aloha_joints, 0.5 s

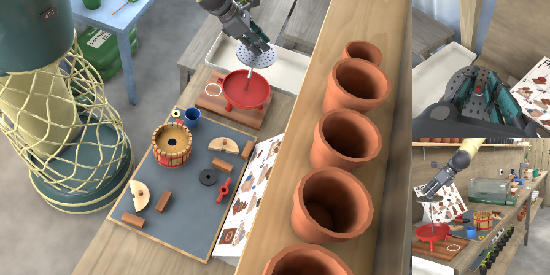R joints 131 -12 46 101 -121 -32 -67, 742 316 298, 66 33 -68, 45 -89 0, 24. Torso joints 776. Base. Camera 962 -488 1010, -22 49 -84, 86 51 8
[2.292, -0.212, 0.804, 1.756, -2.105, -0.566, -1.161, 0.21, 0.776, 0.000, 0.000, 0.000]

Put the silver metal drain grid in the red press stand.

[2.227, -0.216, 0.797, 1.755, -2.193, -0.605, -1.106, 0.00, 0.775, 0.000, 0.000, 0.000]
